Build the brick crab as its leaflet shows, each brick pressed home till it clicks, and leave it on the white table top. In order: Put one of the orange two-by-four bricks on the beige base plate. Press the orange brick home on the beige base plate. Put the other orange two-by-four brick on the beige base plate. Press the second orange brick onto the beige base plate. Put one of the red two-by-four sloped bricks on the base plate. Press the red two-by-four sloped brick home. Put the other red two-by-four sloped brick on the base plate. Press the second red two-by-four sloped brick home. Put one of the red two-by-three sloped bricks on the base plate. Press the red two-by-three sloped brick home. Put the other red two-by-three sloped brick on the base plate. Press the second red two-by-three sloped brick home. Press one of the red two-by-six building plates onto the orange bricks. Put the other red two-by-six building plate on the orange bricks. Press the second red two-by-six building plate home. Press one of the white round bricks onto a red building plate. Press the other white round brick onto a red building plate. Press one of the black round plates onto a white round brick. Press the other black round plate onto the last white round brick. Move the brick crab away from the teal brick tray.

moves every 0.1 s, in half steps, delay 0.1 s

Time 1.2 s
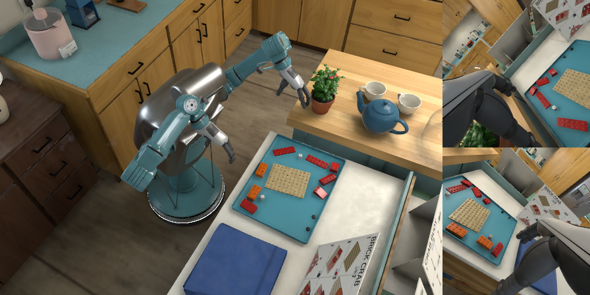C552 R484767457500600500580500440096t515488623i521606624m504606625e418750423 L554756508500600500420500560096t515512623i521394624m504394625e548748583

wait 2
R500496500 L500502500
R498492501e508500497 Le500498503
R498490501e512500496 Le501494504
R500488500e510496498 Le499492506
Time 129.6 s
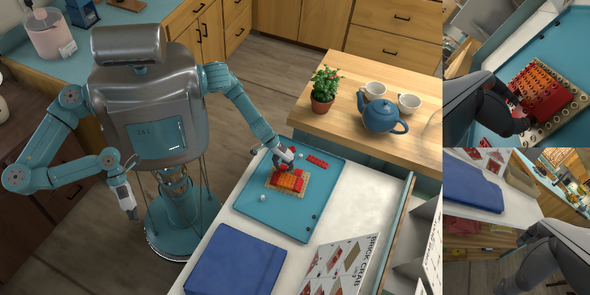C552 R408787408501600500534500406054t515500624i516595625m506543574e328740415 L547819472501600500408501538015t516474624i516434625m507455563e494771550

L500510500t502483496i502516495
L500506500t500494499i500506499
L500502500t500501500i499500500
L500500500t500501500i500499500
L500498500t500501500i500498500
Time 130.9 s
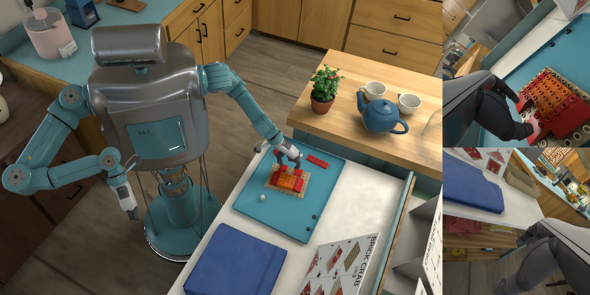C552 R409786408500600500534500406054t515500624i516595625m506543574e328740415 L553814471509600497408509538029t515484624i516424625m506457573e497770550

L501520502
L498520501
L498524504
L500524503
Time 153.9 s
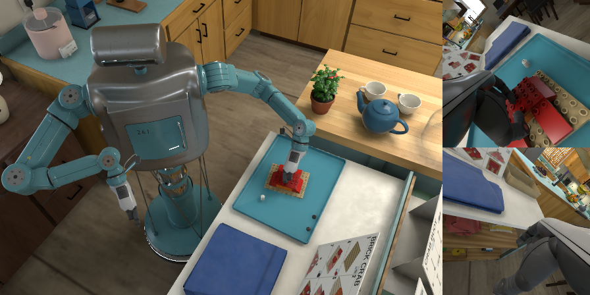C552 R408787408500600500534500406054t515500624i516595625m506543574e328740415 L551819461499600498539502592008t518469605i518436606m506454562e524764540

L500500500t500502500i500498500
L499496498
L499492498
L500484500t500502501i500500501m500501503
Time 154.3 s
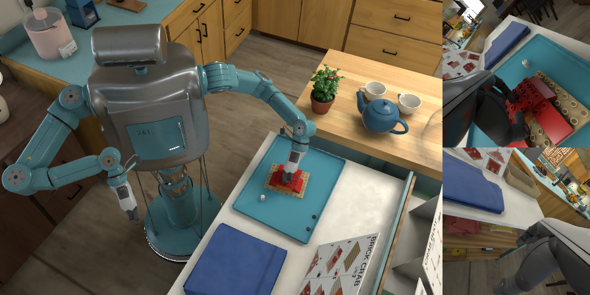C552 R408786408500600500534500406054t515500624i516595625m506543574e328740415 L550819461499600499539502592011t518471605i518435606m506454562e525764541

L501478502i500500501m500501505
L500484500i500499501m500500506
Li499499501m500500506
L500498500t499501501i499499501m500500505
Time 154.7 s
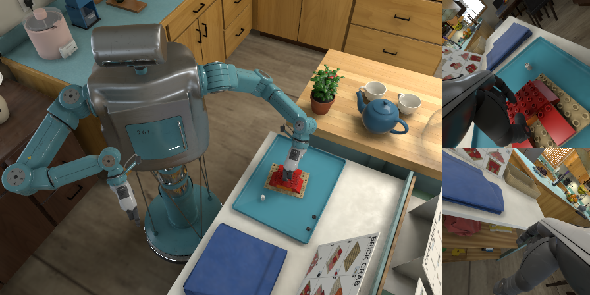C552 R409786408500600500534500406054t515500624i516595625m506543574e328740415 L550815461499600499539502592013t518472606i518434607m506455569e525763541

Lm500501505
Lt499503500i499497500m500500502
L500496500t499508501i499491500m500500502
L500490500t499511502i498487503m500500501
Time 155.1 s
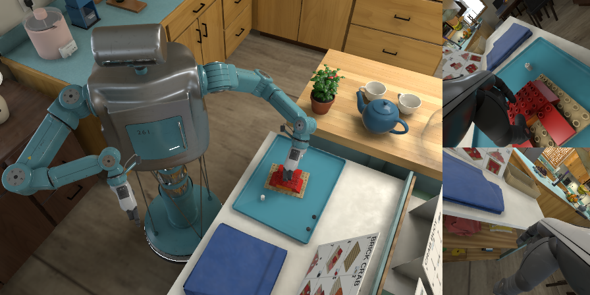C552 R409786408500600500534500406054t515500624i516595625m506543574e328740415 L551815461499600499539502592018t517476606i517430607m506456573e525763541

L500486500t497515511i498484512
L496486498t499515515i499484517
L491488494t501512514
L484492492t503506507
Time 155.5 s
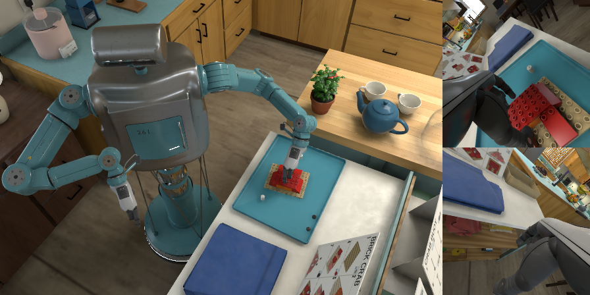C552 R409786408500600500534500406054t515500624i516595625m506543574e328740415 L550812460499600499539502592047t515494622i515409624m506456574e525762542

L476496487t502503503
L471500484502500499500
L471500484
L472498485t498501500
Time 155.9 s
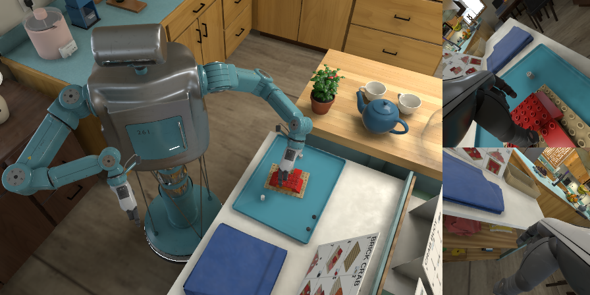C552 R409787408500600500534500406054t515500624i516595625m506543574e328740415 L544812457500600500539501592049t517497625i515409625m506456574e525763541

L475500486t498500500
L478500486
L482500488500500500500
L485500493
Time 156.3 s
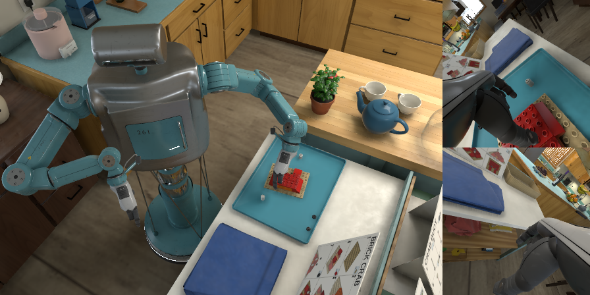C552 R409787408500600500534500406054t515500624i516595625m506543574e328740415 L539811454500600500539500592049t515497625i515409625m506456574e525764541

L490502497
L496506498
L499510498
L500514500
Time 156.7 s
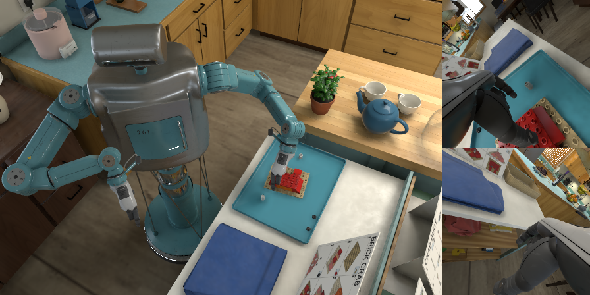C552 R409787408500600500534500406054t515500624i516595625m506543574e328740415 L538813454500600500540501592049t515497625i515409625m506456574e524764541

L500516503
L500518503
L498522504
L499526506t500501500
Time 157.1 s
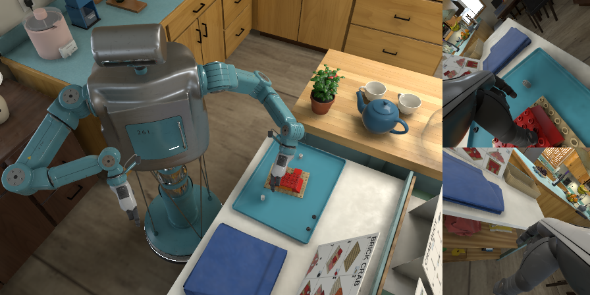C552 R408786408501600500534500406054t515500624i516595625m506543574e328740415 L538815454500600500539500592050t515497624i515409625m506456574e524765540

L499526506
L500524507t501500500
L502516506
L503506505
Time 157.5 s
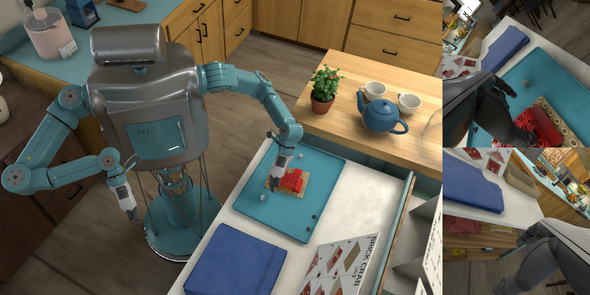C552 R408787408501600500534500406054t515500624i516595625m506543574e328740415 L538815454501600502539498592049t514497624i515409625m506456574e524764540

L503496500
L504488499t502501500
L514484492
L526484489t500501500
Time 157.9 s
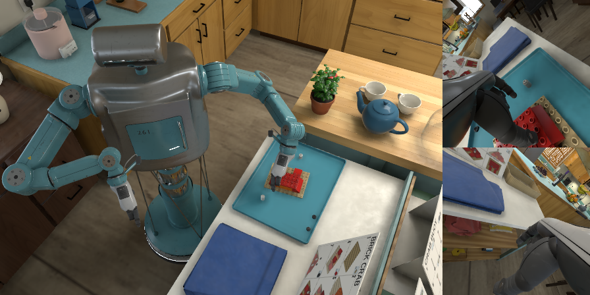C552 R408786408500600500534500406054t515500624i516595625m506543574e328740415 L539813454500600500539500592049t516497624i515409625m506456574e525764540

L546490482t499500500
L557498477500500500500
L542508483
L519514492
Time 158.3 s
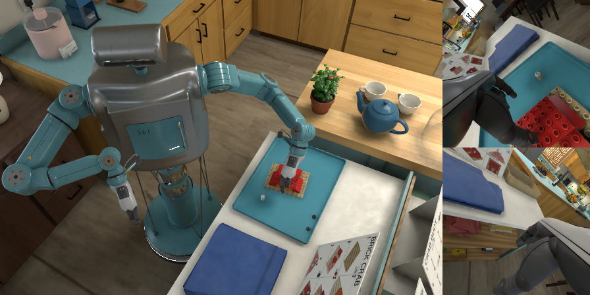C552 R409786408500600500534500406054t515500624i516595625m506543574e328740415 L549812450499600500540500592050t515497624i515409625m506456574e531763534

L503518500
L498520504
L498520504
L499526506
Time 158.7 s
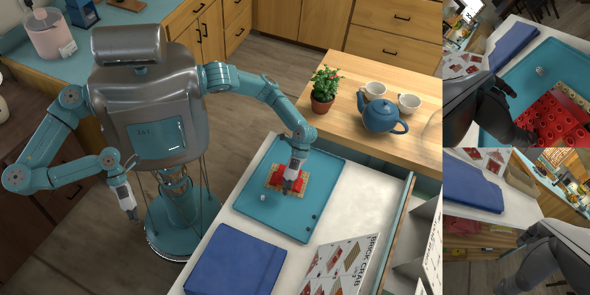C552 R408786408501600500534500406054t515500624i516595625m506543574e328740415 L549814449500600500539500592050t514498624i515409625m506456574e531764534

L499526506
hold
L501514504t501499501
L502506503
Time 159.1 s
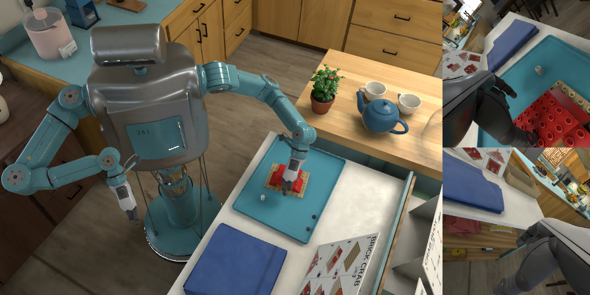C552 R408787408501600500534500406054t515500624i516595625m506543574e328740415 L549815449501600502539498592050t514497624i515409625m506456574e531763533

L501496502
L500488500t501500501
L492484503
L481484508
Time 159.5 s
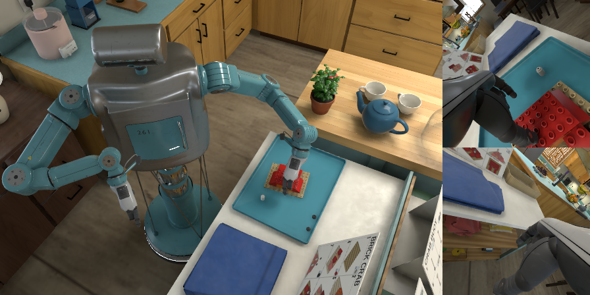C552 R409787408500600500534500406054t515500624i516595625m506543574e328740415 L549813450500600500539500592049t516497625i515409625m506456574e531763534

L468492513t500500499
L463500514t499500499
L474508511
L486514505
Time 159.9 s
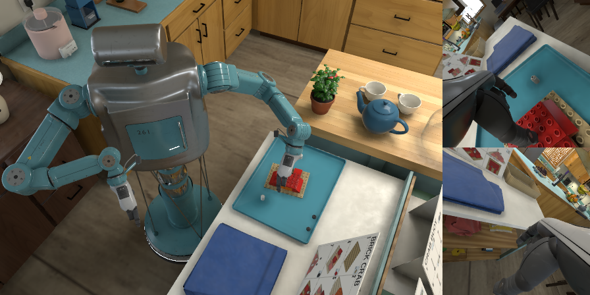C552 R408786408500600500534500406054t515500624i516595625m506543574e328740415 L542812452500600500539500592049t515497624i515409625m506456574e527764538

L497518502
L500518503
L498520504
L496524505
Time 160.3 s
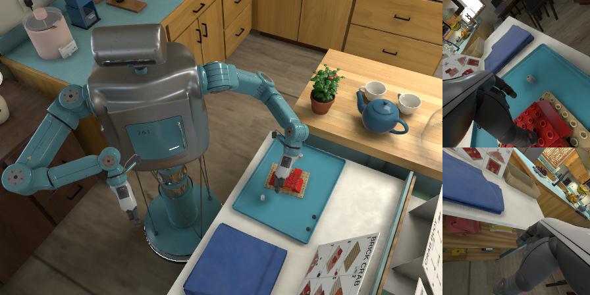C552 R408786408501600500534500406054t515500624i516595625m506543574e328740415 L542815452500600500539500592050t514497624i515409625m506456574e526764538

L499524506
Lt502499501
L502514503
L502506503t502499501
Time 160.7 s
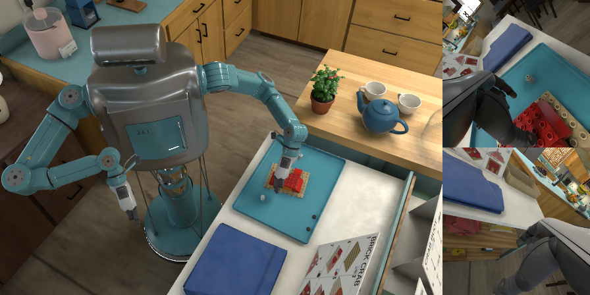C552 R408787408501600500534500406054t515500624i516595625m506543574e328740415 L542815452501600502539498592050t514497624i515409625m506456574e527764538

L503496500e491506501
L502490499e493504500
L502490499e496502501
L500494500
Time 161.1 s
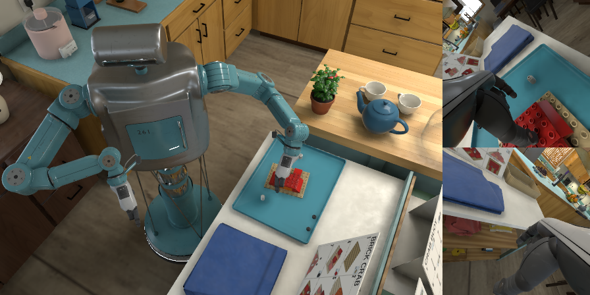C552 R409786408500600500534500406054t515500624i516595625m506543574e328740415 L542813452500600500539500592049t516497625i515409625m506456574e526764538

hold
hold
L500492500t499500500
L500486500
L500488500
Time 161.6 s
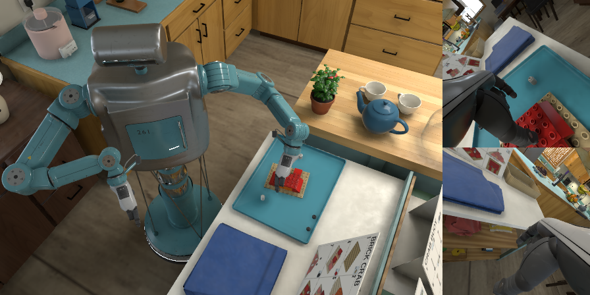C552 R409786408500600500534500406054t515500624i516595625m506543574e328740415 L542812452500600500539500592049t515497625i515409625m506456574e526764538

hold
hold
hold
L491502504
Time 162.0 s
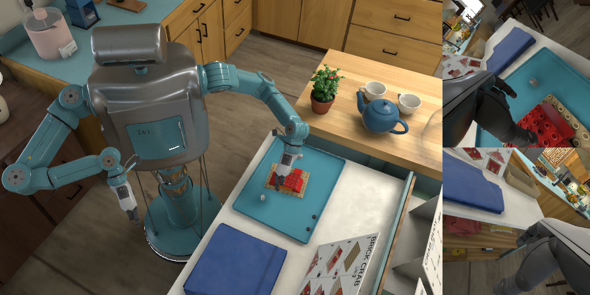C552 R409786408500600500534500406054t515500624i516595625m506543574e328740415 L542811452500600500539500592049t515497625i515409625m506456574e527764538

L484502509
L482504510
L486506508
L492510506
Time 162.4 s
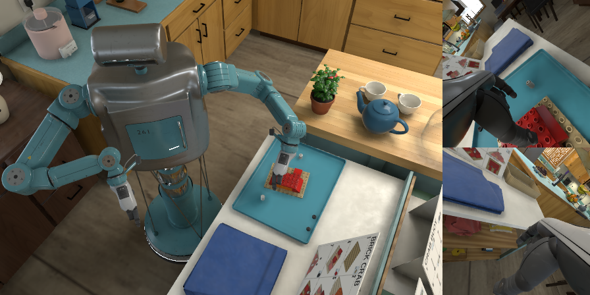C552 R408786408500600500534500406054t515500624i516595625m506543574e328740415 L539812454500600500539500592049t515497625i515409625m506456574e524764541

L497514502
L498518501
L500518503
L501520504t501501500
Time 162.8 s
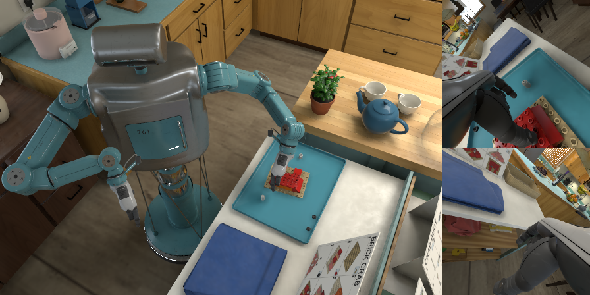C552 R408786408500600500534500406054t515500624i516595625m506543574e328740415 L538814454500600500539500592049t515496625i515409625m506456574e523765541

L501524504
L501526504
L502524506t501501500
L502514506
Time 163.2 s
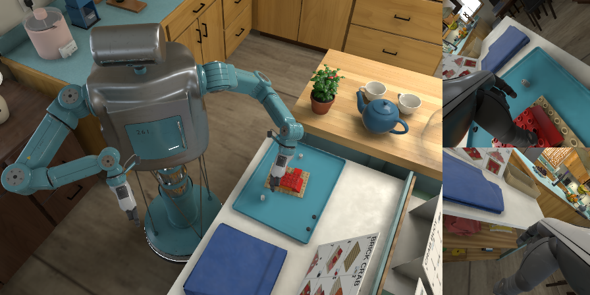C552 R408787408501600500534500406054t515500624i516595625m506543574e328740415 L538815454501600502539498592049t515497624i515409625m506456574e524765540

L502506503
L503496500t502501500
L504488499t501502500
L513482494t501502500
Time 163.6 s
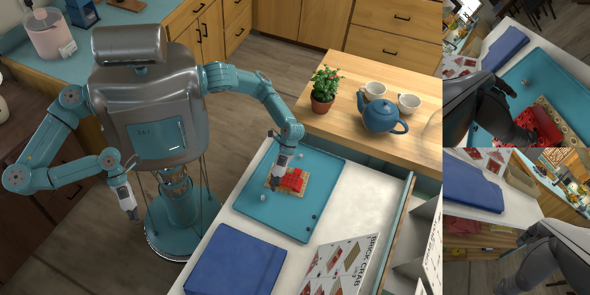C552 R409787408500600500534500406054t515500624i516595625m506543574e328740415 L539814454500600501539499592049t516497624i515409625m506456574e524764540

L526484489t500501500
L548492481t499500500
L557500477
L542508483
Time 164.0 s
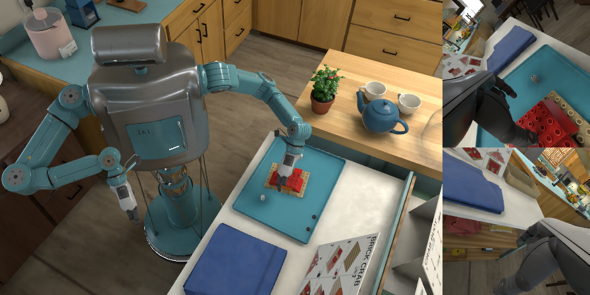C552 R409786408500600500534500406054t515500624i516595625m506543574e328740415 L547812451499600500539500592050t515498624i515409625m506456574e529763536

L517514493
L502516499
L500518503
L500520503
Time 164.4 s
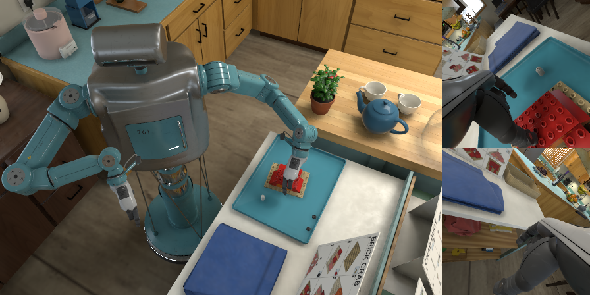C552 R408786408500600500534500406054t515500624i516595625m506543574e328740415 L549814450500600500539500592049t515497624i515409625m506456574e530764534

L499524506
L500526507
L500522507t501499500
L502514506
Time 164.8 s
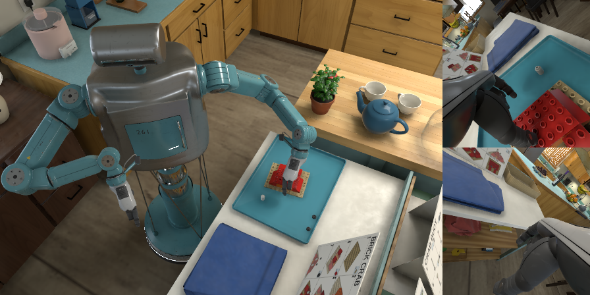C552 R408787408501600500534500406054t515500624i516595625m506543574e328740415 L549815450501600501539498592050t515497624i515409625m506456574e531764534

L502506503
L501496502
L500488500t501501501
L491482501
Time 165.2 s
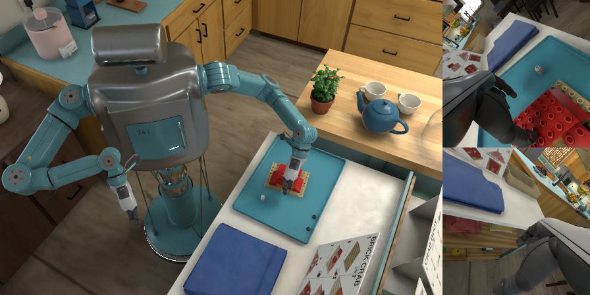C552 R409787408500600500534500406054t515500624i516595625m506543574e328740415 L550814450500600501539499592049t515497624i515409625m506456574e531763534

L480484507t500501500
L469492512t499500500
L464500515
L474508511
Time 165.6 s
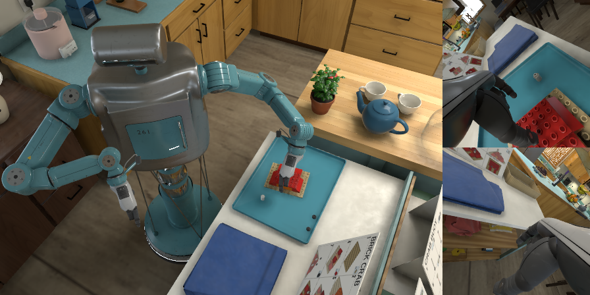C552 R409786408500600500534500406054t515500624i516595625m506543574e328740415 L544812452500600500539500592050t515498625i515409625m506456574e527763538

L486514505
L495518503
L498520504
L500520503
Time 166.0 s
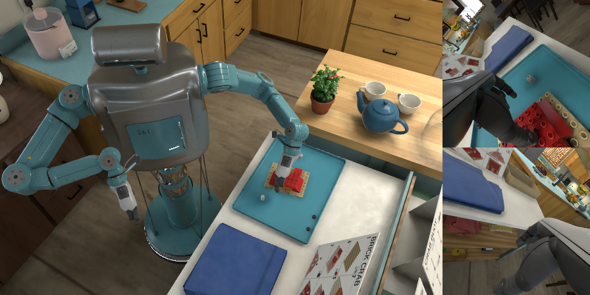C552 R408786408500600500534500406054t515500624i516595625m506543574e328740415 L542814453500600500539500592050t515497625i515409625m506456574e526764539

L499524506
L502526506t501500500
L502524506
L502516506t502499500
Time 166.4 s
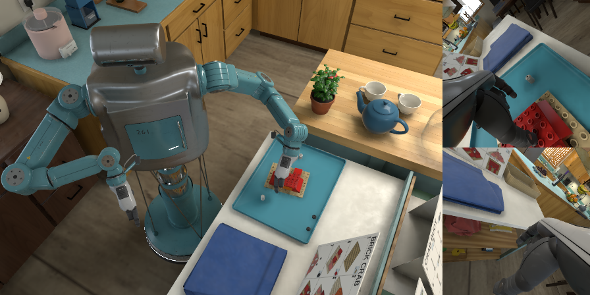C552 R408787408501600500534500406054t515500624i516595625m506543574e328740415 L542815453501600502539498592050t514498624i515409625m506456574e526764538

L502506503
L503496500
L502488499
L500482500
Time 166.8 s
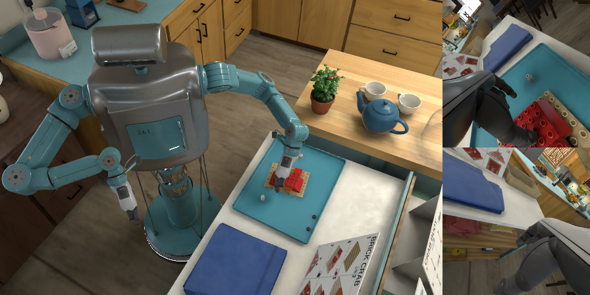C552 R409787408500600500534500406054t515500624i516595625m506543574e328740415 L542814453500600501539499592049t516497624i515409625m506456574e526764539

L500480500t500501500
L500488500t499501500
hold
hold
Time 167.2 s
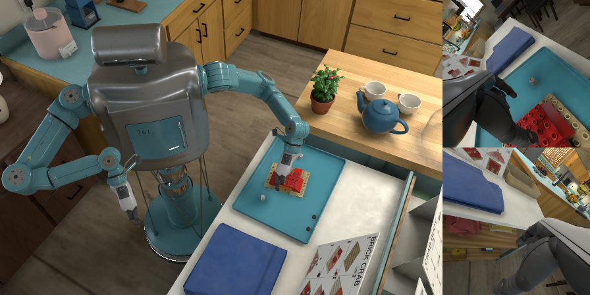C552 R409786408500600500534500406054t515500624i516595625m506543574e328740415 L542811453500600500539500592050t515497624i515409625m506456574e527763539

L492500503
L484500509
L482504510
L486508508
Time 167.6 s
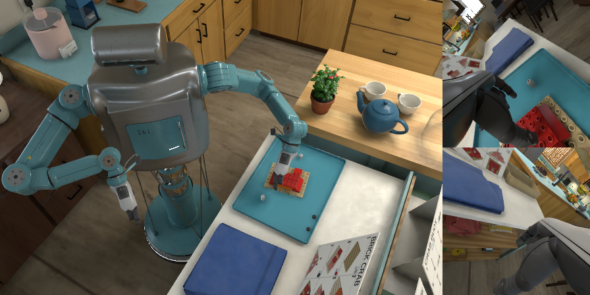C552 R409786408500600500534500406054t515500624i516595625m506543574e328740415 L540811454500600500539500592050t515497624i515409625m506456574e525763541

L491510504
L497514502
L500516503
L500518503
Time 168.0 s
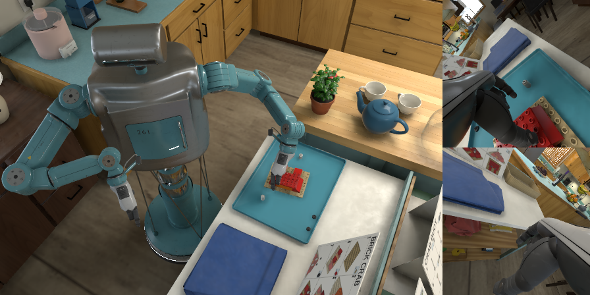C552 R408786408500600500534500406054t515500624i516595625m506543574e328740415 L538814455500600500539500592050t515498624i515409625m506456574e524764541

L500524503t500499500
L499530506
L500532507
L501528509t501497501
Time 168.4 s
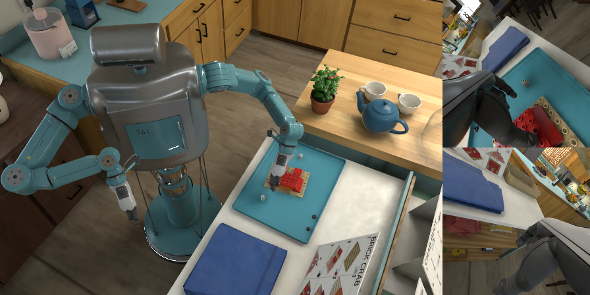C552 R408787408501600500534500406054t515500624i516595625m506543574e328740415 L538814455502600502539498592052t514499624i515409625m506456574e524764541

L502520506t501497501
L503512505t501497501
L504502502t501497501
L504494499
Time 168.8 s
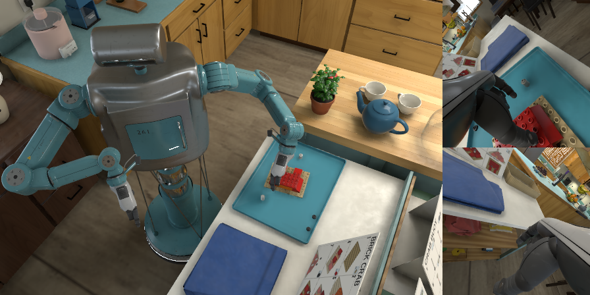C552 R408787408500600500534500406054t515500624i516595625m506543574e328740415 L538814455501600502539497592049t515497624i515409625m506456574e525764541

L513488494
L528486488t500500501
L547492479t500501500
L557500477
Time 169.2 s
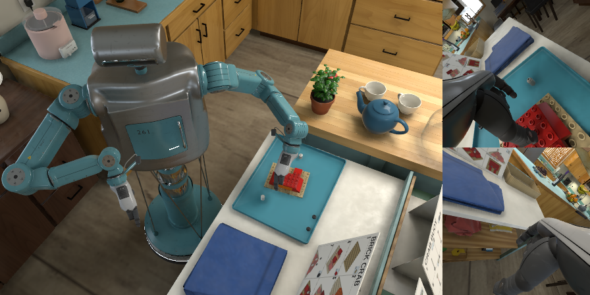C552 R408786408500600500534500406054t515500624i516595625m506543574e328740415 L544812453500600500539500592048t516496625i515409625m506456574e528763538

L542508483t500501499
L517514493
L503516500
L500518503
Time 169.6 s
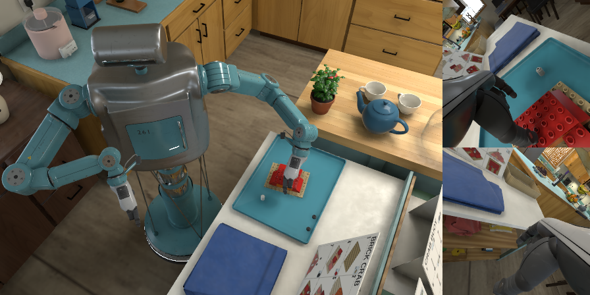C552 R408786408500600500534500406054t515500624i516595625m506543574e328740415 L550814450500600500540500592049t515496624i515409625m506456574e530763534

L498520504t500501500
L499524506
L499524506
hold
